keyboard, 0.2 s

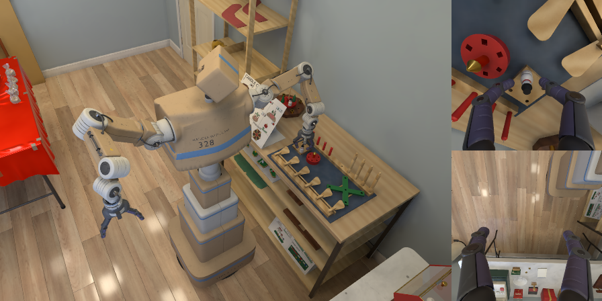R -365 1072 640, 0 100 0, 86 0 51, 126, tips 0 -74 146, 0 74 147. L 478 1356 1348, 2 100 9, -97 0 24, 42, tips 0 29 146, 0 -29 146. Base. Camera 1417, 1 72 70, 100 -2 0

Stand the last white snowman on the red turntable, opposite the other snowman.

L> f12 w1 x8 thumb 0 -3 0 index 0 2 0
